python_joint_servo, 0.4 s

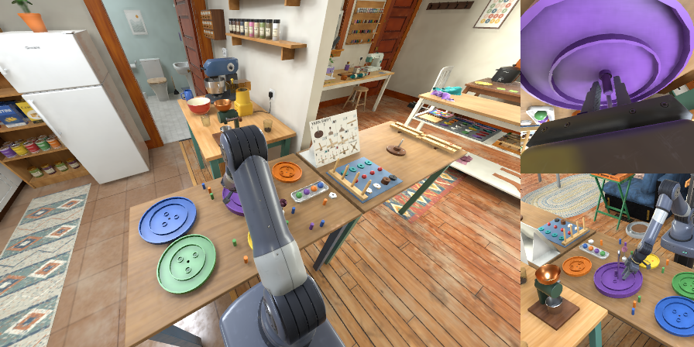R joints 5 52 88 -49 29 88, 590 -124 50, 30 -39 -87, 79 62 -1, 26. Torso joints 516. Base. Head -30 42. Camera 14 112 749, 64 -37 -67, -49 -87 0
arm.servo_j([0.082, 0.903, 1.529, -0.850, 0.502, 1.536])
arm.gripper.move(0.026)
torso.move(0.516)
base.move(0.000, 0.000, 0.000)
head.move(-0.516, 0.734)

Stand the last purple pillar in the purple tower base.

arm.servo_j([0.069, 0.847, 1.557, -0.813, 0.527, 1.505])
